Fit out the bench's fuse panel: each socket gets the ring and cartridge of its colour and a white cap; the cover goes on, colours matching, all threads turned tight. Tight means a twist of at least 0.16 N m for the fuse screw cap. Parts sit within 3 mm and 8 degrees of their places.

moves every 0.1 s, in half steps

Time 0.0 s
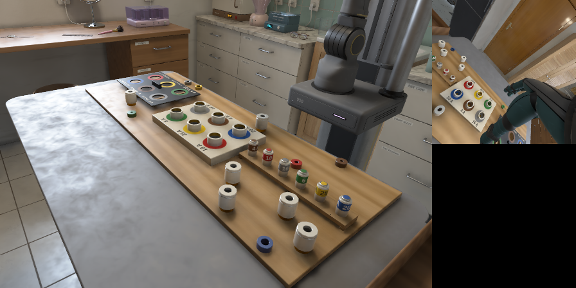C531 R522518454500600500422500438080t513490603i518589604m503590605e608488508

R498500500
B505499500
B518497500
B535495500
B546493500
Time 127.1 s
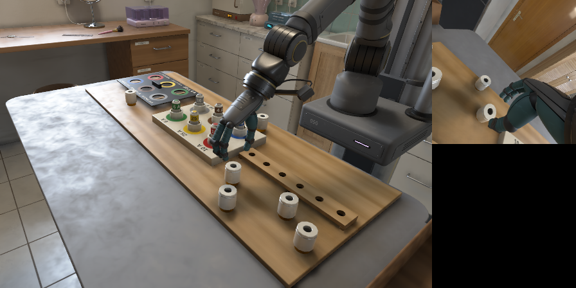C531 R513581375500600500416500445043t512511605i520568606m506568606e588499436

R498536502
R496544501
R496546501
R496544501t500503500i500497500m500497500
R498534502t500505500i500495500m500494500
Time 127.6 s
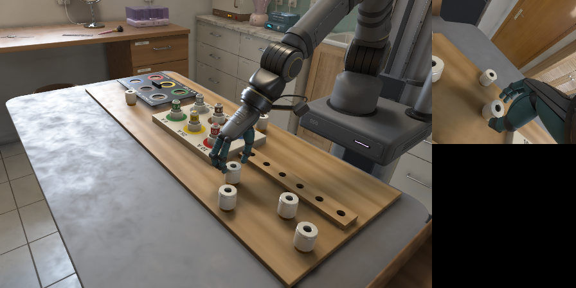C531 R512589375500600500416500445039t512513605i520565606m506565606e586501433

R500524500i500494500
Rt500505500i500494500m500494500
Rt500504500i500494500m500494500
Rt500504500i500494500m500494500
Rt500501500i500498500m500499500
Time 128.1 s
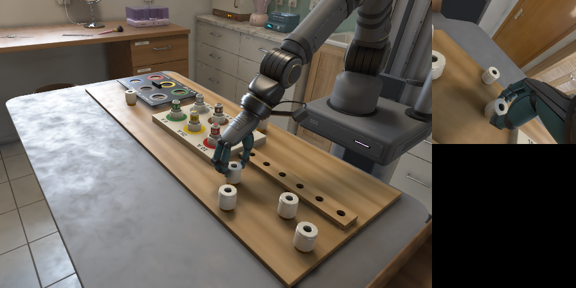C531 R512591375500600500416500445029t512517605i520558606m506558606e585502432

Rt501509498i499496499m500497498
Rt502517496i499494498m499494497
Rt502521494i498491497m499492496
Rt502519495
R500498502500498500500t502520495i499489497m500491497
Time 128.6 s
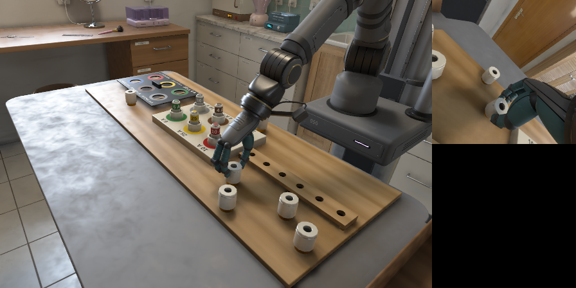C531 R512591375500600500416500445026t513519604i520558605m505557605e585502432

R497488506500488500500
R496474512500474500500t501519495
R491458527500450500500e458480575
R486446543500426500500e443482602
R480438558498406500500e435492615
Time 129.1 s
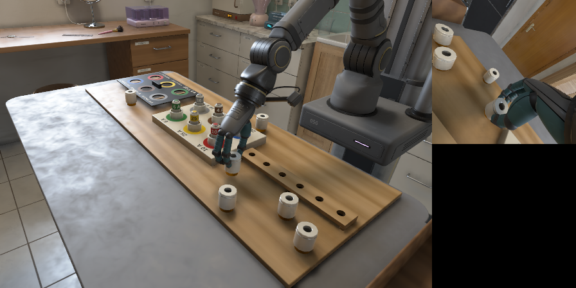C531 R512586379501600502433502426026t512519604i521558605m505557605e580500441

R476434565498394500500
R475434571496388499500
R474436573496386499500
R474440577496386499500
R474444579496388499500
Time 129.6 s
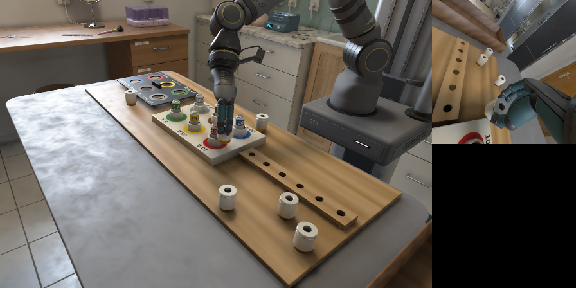C531 R507574393500600501500501400026t512519604i521558605m505557605e568502458

R473452581498390500500
R476464580498394498500
R481486566500412498500
R486508547500436498500
R492516527500462498500
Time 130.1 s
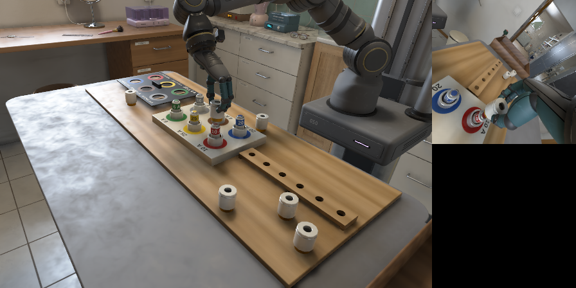C531 R503570405500600500556500417026t512519604i521558605m505557605e557514460

hold
hold
R500502502502498500500
hold
R500500500
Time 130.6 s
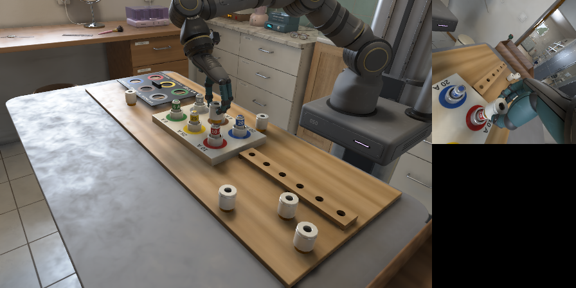C531 R503571406500600500560500420026t512519604i521558605m505557605e555517459

hold
R498502500
R498504500
R496508499
R498510500t503519495i498488497
R498512500
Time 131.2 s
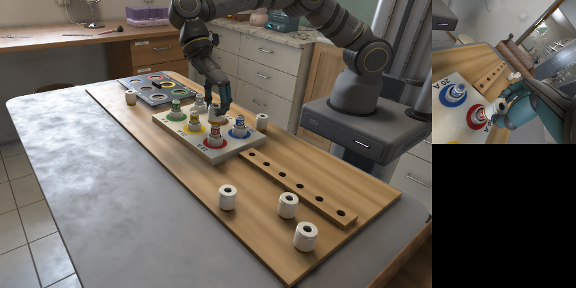C531 R503572406500600500560500420026t512519604i521558605m505557605e554518458

R500514500
R500516500
R500516500
R500514500
R500514500
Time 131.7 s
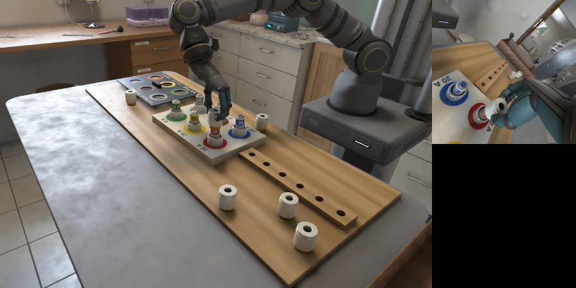C531 R503575406500600500560500420026t513519604i521558605m505557605e554518459

R502514500
R502514502
R502514502
R502514502
R502514500
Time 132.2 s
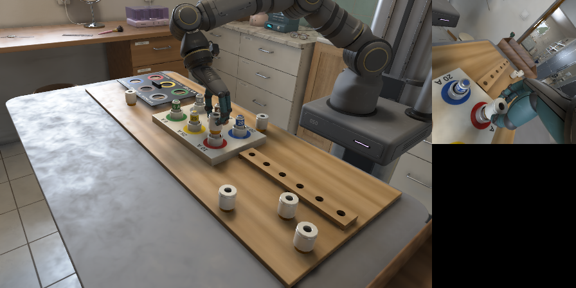C531 R503578406500600500560500420026t513519604i521558605m505557605e554519459

R500514500
R500514500
R500514500
R500510500
hold
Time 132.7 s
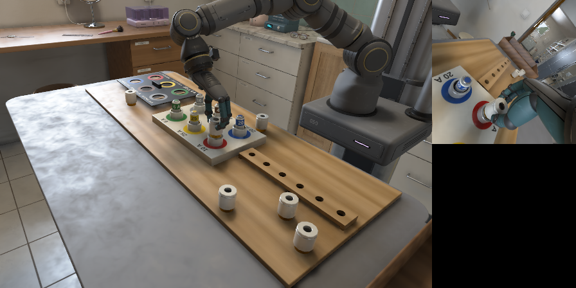C531 R503581406500600500560500420026t513519604i521558606m505557605e553519459

hold
R500502502500530500500
R500502502500562500500
R500502502500600500500
R500502502500628500500
R500502502500646500500
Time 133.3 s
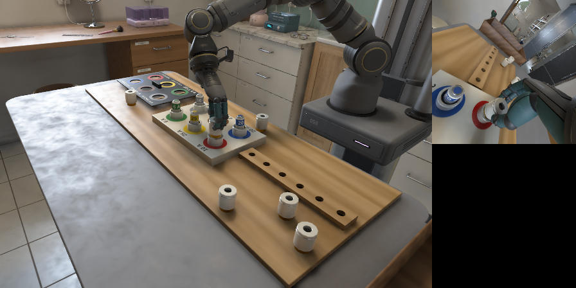C531 R503581406500600500524500403026t512519604i521558605m506557605e560510463

R502502502500654500500
R502504502500652500500
R501504504500648500500
R502504502500634500500
R502504502498616502500
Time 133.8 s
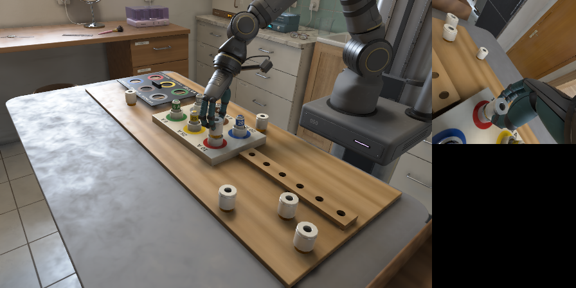C531 R503581406501600502432502426026t511519604i521558605m505557605e579496458

R502502500498602502500
R502504498498598502500
R502504498500602500500
R500504498502606500500e552526392
R500502498504618502500
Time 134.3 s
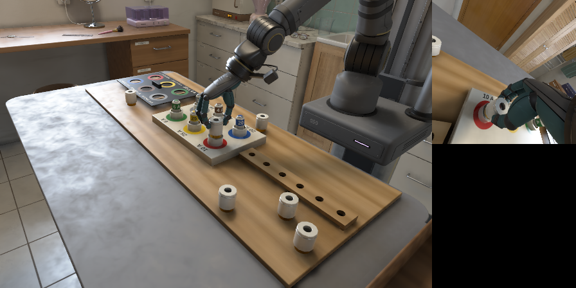C531 R503581406502600499401502485026t511519604i521558605m505557605e590495441

R500502498504632502500
R500502498504646502500
R498502498504654502500
R498502498504656502500
R501502496504656501500t505520494m500493498
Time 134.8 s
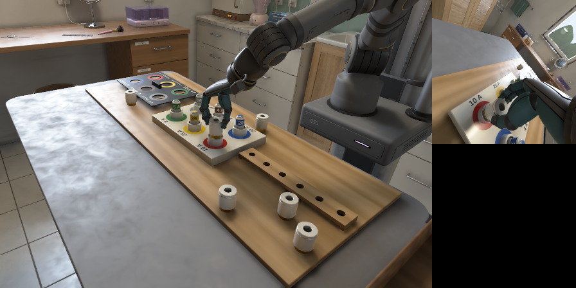C531 R503581406501600499429501570026t511518604i521556605m505556605e592509420

R501502496504646501500
R501504496502630498500t506520495i498491497
R500504498502600498500t503510499i499496499m500497499
R500504498500564498500t500499500i500499500m500499500
Rt500498500i501500500m500500499
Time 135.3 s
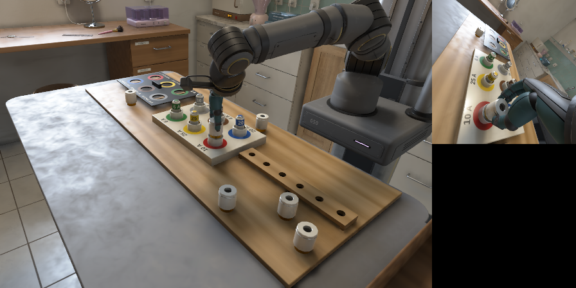C531 R503581406500600500501500600027t509518604i520557605m506558605e575527416

Rt501498500i500501500m500501500
R500502498500486500500t502498500i500502500m500502500
R500500500500456500500t501497500i500503500m500503500
R500498500500422500500t502493500i500511500m500509500
R502498500502392500500t502495500i499509500m500510500
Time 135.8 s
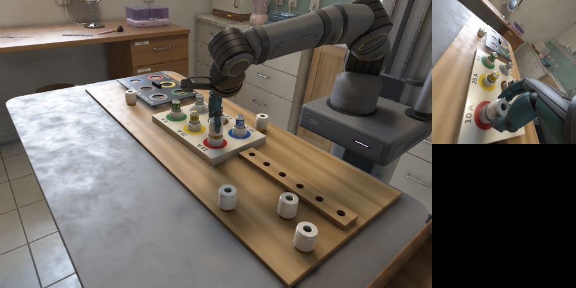C531 R503582406500600499495501600034t510514604i521560605m506561605e578524415

R502498500502372500500t502497500i499506500m500506500
R502500500502362500500
R502500500500358500500t501500500
R502502500500358500500
R502502500500356500500
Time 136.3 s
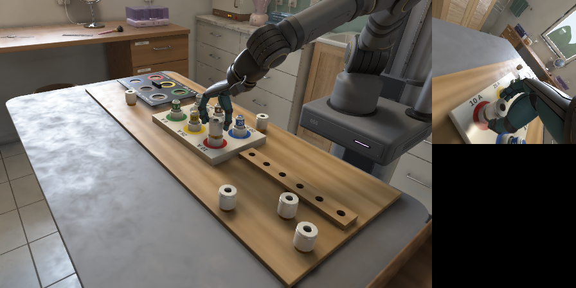C531 R503581406501600500417501556045t512510604i520568606m506569605e593506423

R502502500498356500500
R500500500498364502500
R498496500498380502500
R498492500498392504500
R496492501498400504500e450488594
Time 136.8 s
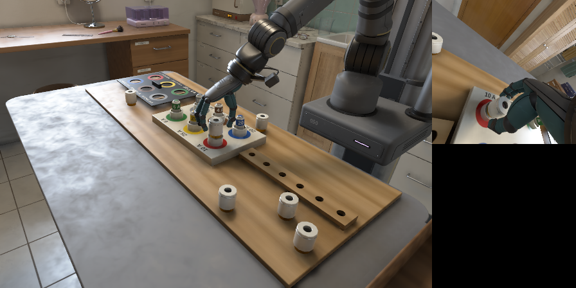C531 R504583406502600501404502473045t512510604i520568606m506569605e588495444

R496492501498402504500
R494494501498402502500
R494494499496392501500
R494494497496380499500
R496494498494368499500
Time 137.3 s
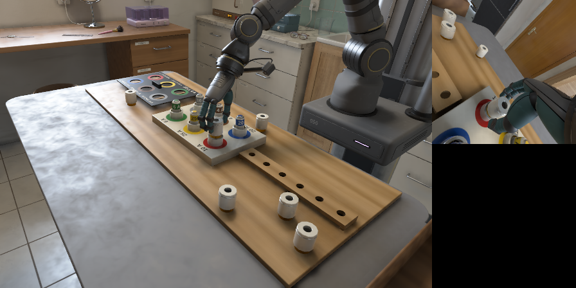C531 R504582406500600503436502423045t512510604i520568606m506569605e577496459

R496494498494360499500
R496496499494356497500
R496498501496356498500
R498500504498358498500
R499500504500358500500t500502500i500499500m500499500
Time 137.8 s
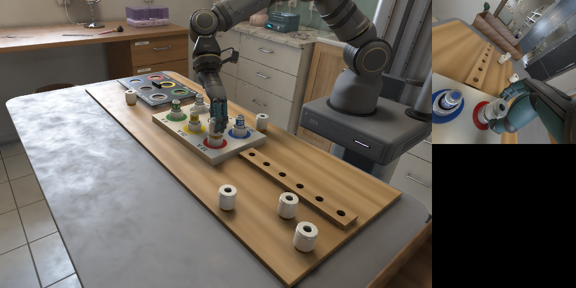C531 R503581406500600500532500405045t512510604i520568606m506569605e559511462

R499502504500368500500t500505500i500495500m500495500
R499502504500384500500t500505500
R501500504500416498500t500505500i500495500m500495500
Rt500504500i500494500m500495500
Rt500504500i500494500m500495500
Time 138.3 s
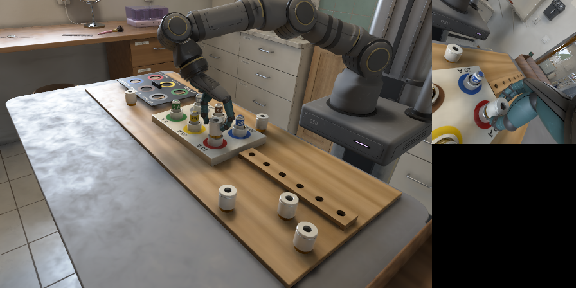C531 R503582406500600500586500450033t513516604i520562606m506562605e549530450

Rt500504500i500494500m500495500
Rt500504500i500499500m500499500
Ri500497499m500498499
Rt501510498i499493498m499495498
R500500500500520500500t501517496i499489497m499491497
R498500500500550500500t502518495m499491497
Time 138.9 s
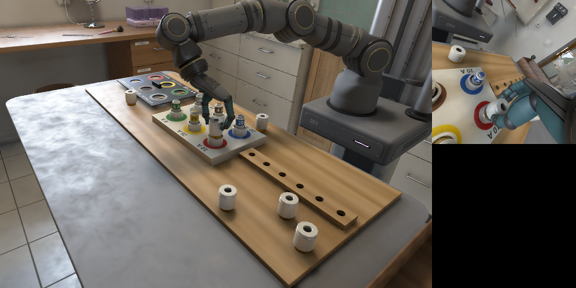C531 R503582406500600500587500451027t513519604i520559605m505559605e549531450

R498498500500588500500t501518495i499488497m500490497
R498498500500620500500
R500498500500642500500t501518495
R500500500500654500500
R500500502500658500500
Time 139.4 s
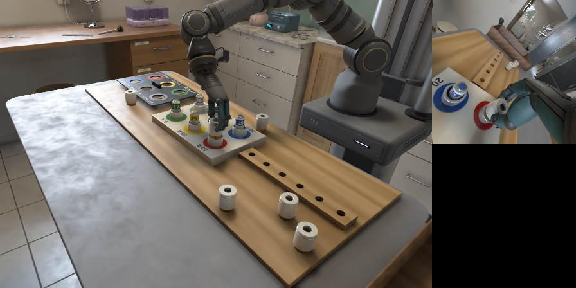C531 R504582406500600501532500405026t513519604i521557605m506558605e559511462

R498500502500658500500
R498500504500654500500
R498502504500650500500
R497502506500640502500
R499502504500624502500
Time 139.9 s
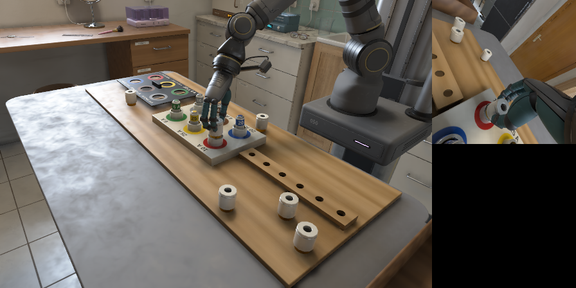C531 R504582406501600501437502422026t512519604i521557605m506559605e578496458

R499500504500608502500
R500500502498600502500e559498415
R500502502500600502500t504518495
R498502504502604502500
R498500504504612501500
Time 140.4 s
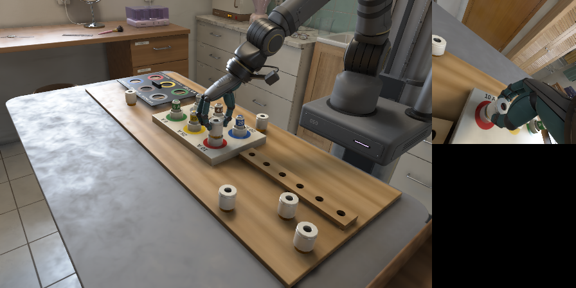C531 R504582406502600499402501481026t513520604i521558605m506559605e590495442

R498500504504626501500
R498500502504642502500e517572381
R500500502506652503500
R500500500506656503500
R500500500506656501500
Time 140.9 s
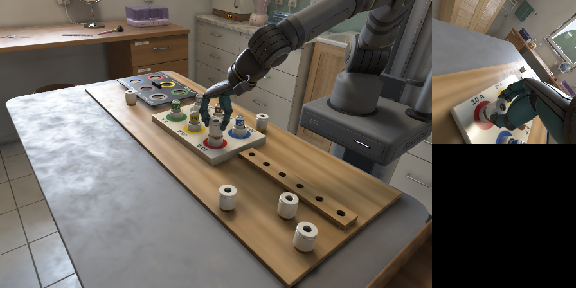C531 R503582406500600499425501566026t514518604i521557605m506558605e592508421

R502500500504650501500
R502502500502634498500
R502502500502610498500t501512498i499494499m500495499
R502502500500574498500t501502500i500499500m500499500
R502500500500542498500t501499500i500501500m500501500
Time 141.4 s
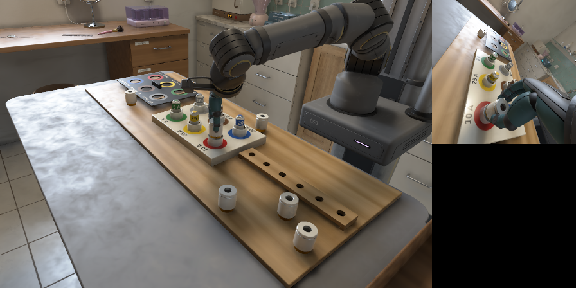C531 R503582406499600500499500600027t512518604i521557606m506559605e576526416

Rt501499500i500501500
R502502500500494498500t501498500i500502500m500502500
R500500500500464498500t501497500i500502500m500502500
R500500500500432500500t500493500i499509500m500507500
R500498502500400500500t500494500i499509500m500507500
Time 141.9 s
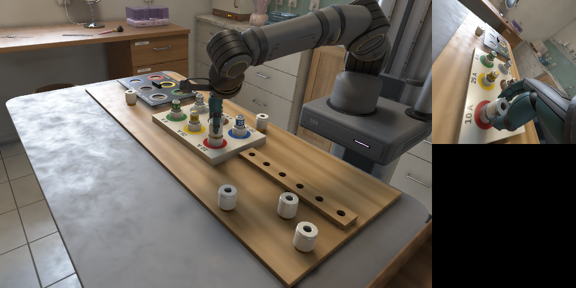C531 R503582406500600500493500600035t513514605i521562606m506562605e577525415

R500498502500378500500t499496500i499507500
R502498502500364500500
R502500500500358500500
R502500500500356502500
R502502500500356502500t500501500
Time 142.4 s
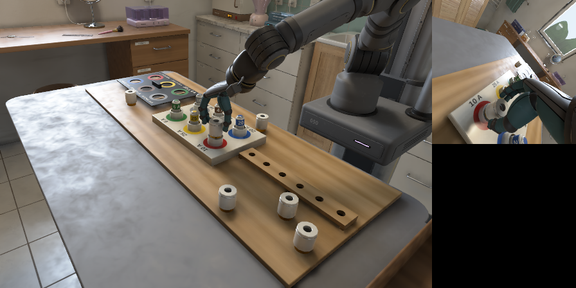C531 R503582406501600500420501560045t513510605i520568606m506568605e593507422

R502502500500356500500
R502502498500362500500
R500498500498376502500
R498494500498390504500
R496492501498398504500e449484600
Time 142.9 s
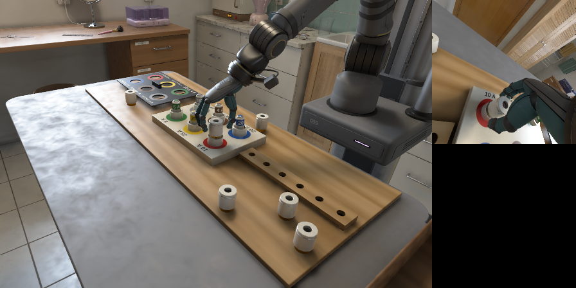C531 R504583406502600501403502477044t513511604i520568606m506568605e589495443

R494492501498402504500e446498590
R494494501498402502500e443508583
R494494499496396499500
R494494497496384499500
R496494498494370499500
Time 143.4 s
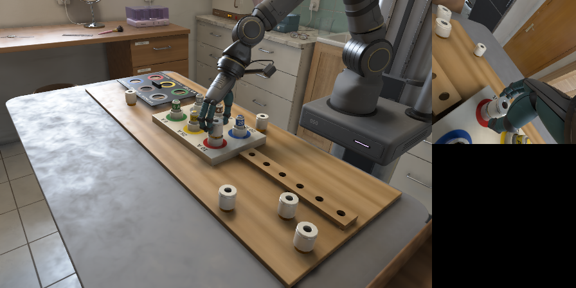C531 R504583406500600503439502421044t513511604i520568606m506568605e578496458

R496494498494362499500
R496494499494358497500
R496496501496356498500
R498498504496356498500
R498500504498358500500
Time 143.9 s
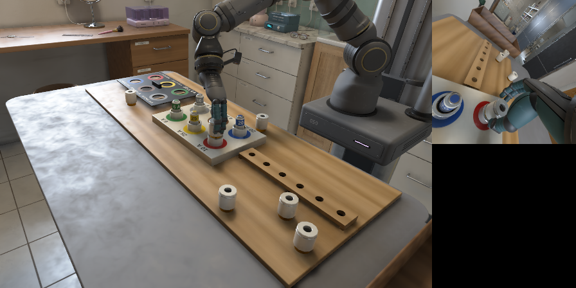C531 R503582405500600501527501404044t513511605i520568606m506568605e560510463

R499502506498366500500t500505500i500495500m500495500
R499502504500380500500
R501502504502406498500t500505500i500495500m500495500
R502500502502440498500t500504500i500494500m500495500
Rt500504500i500494500m500495500
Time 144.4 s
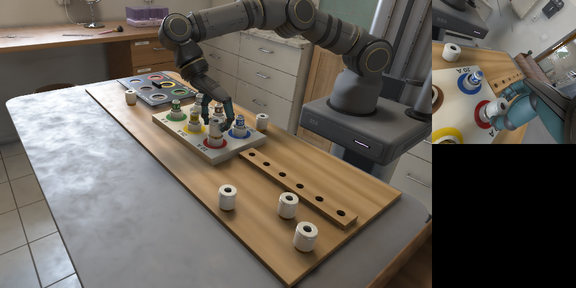C531 R503582406500600500585500448034t513516605i520563606m506562605e549530452

Rt500504500i500494500m500495500
Rt500501500i500493500m500499500
Rt500505499i500496499m500497499
Rt501513497i499493498m499494498
R498498502500514500500t501520495i498491497m499491497
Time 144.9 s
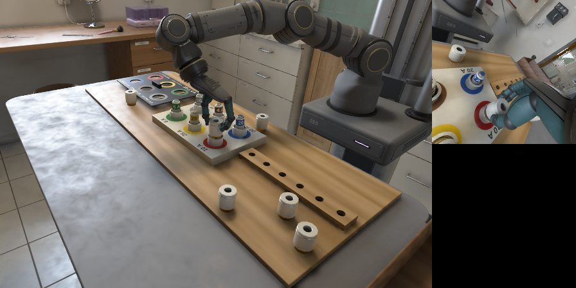C531 R504582406500600500588500452027t513519604i520558606m505559605e549532450

R498498502500542500500
R498498500500576500500t501519495i499489497m500490497
R500498500500612500500m500489496
R500498500500636500500i499488497
R500498500500650500500
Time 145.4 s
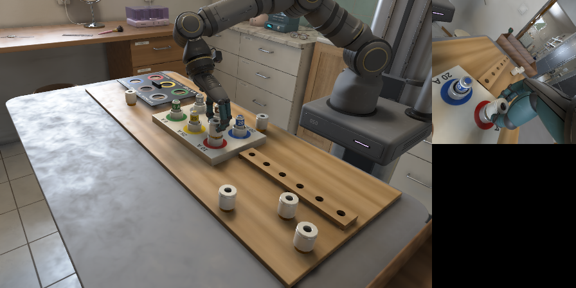C531 R503582406500600500547500412026t513519604i521558606m506559605e554518460

R500498502500656500500
R498500502500658500500
R498500504500656500500
R498500504500652502500
R499502504500644502500
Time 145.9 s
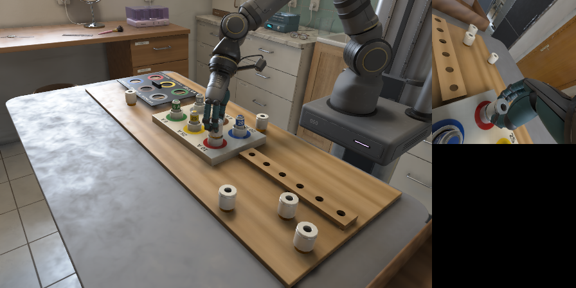C531 R504582406501600501449502414026t512519604i521557605m505558605e573499462

R499500504500628502500
R499500504498612502500
R500500502498602502500
R500500502500600500500e558504407
R500500502502602500500
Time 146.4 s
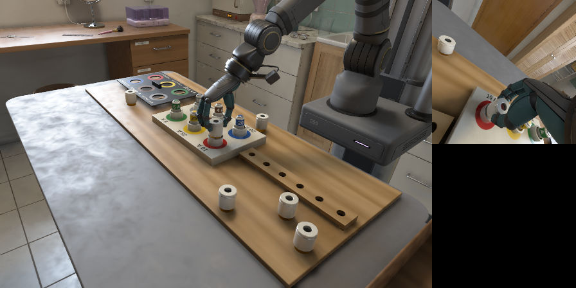C531 R504582406502600499404501471026t512520604i521558606m506559605e587494447

R498500504504608501500
R498500504506622503500
R498500504506638503500t504518495
R500498502506648503500
R500498502506654503500
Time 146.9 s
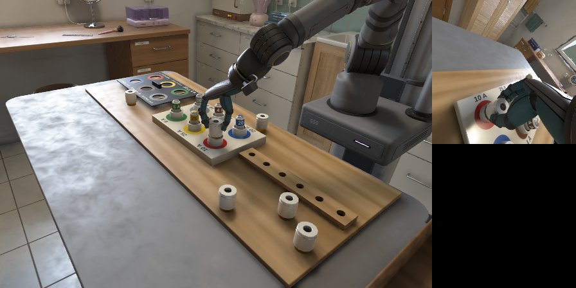C531 R503582406501600498415502552026t514519604i521557606m506558605e593503426

R500500500504656501500t501520495m500491498
R502500500504654501500
R502500500502640500500
R502502500502620498500t502516496i498493498m499494498
R502502500502584498500t501505499i499498499m500498499
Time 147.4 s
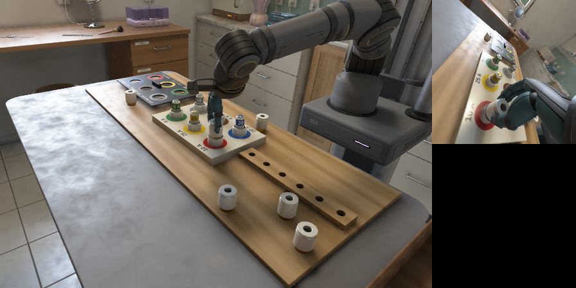C531 R503582406499600499492501600026t512518605i520557605m506558606e580523415

R502502500502550498500t501499500i500501500m500500499
R502500500t501498500m500501500
R502500500500504498500t501498500i500501500m500501500
R500500500500474498500t501498500i500502500m500502500
R500500500498444500500t500495500i500507500m500506500
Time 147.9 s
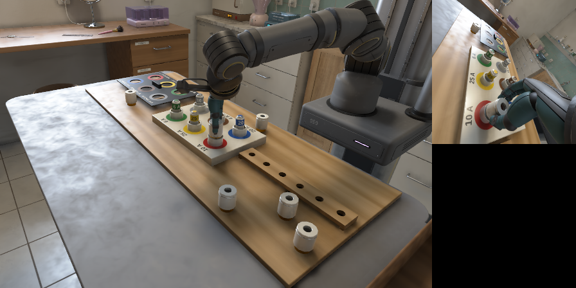C531 R503583406500600500501500600032t513515605i521560606m506561606e574528416

R500498500500408500500t500493500i500511500m500508500
R500498502500382500500t500495500i499508500
R500498502500366500500t500498500
R502500502500360500500i499500500
R502500500500358500500
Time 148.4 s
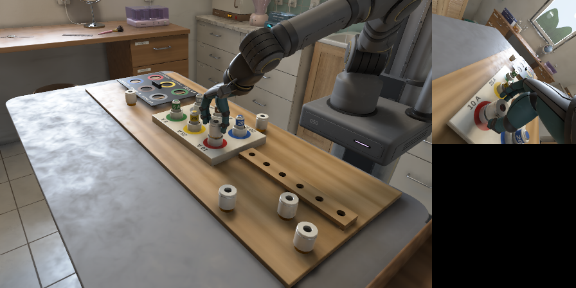C531 R503582406501600500430501572045t513510605i520568606m506568606e590512418

R502500500500356502500
R502502500500356502500
R502502500498358500500
R502500498498370502500
R498496500498384502500
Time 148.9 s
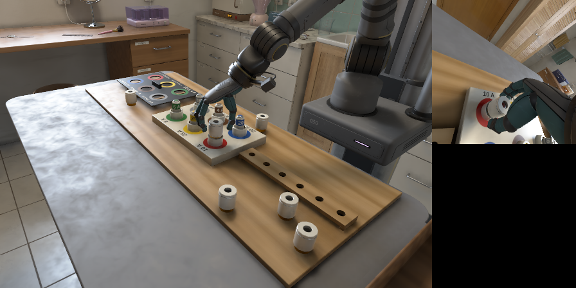C531 R504584406502600500401502488045t513510605i520568606m506568606e591497438

R496492499498396504500e451480601
R494492501499402504500e448494592
R496492501498404504500e445504586
R496494499498400502500
R496494499496388499500
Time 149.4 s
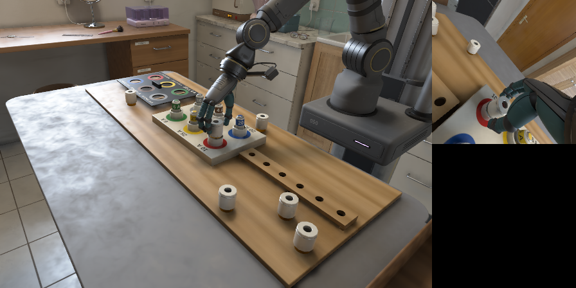C531 R504583406500600503429502429045t513510605i520568606m506568606e581495455

R494492497496374499500
R494494497494362497500
R496494499494358497500
R496496501494356497500
R498498504496358498500
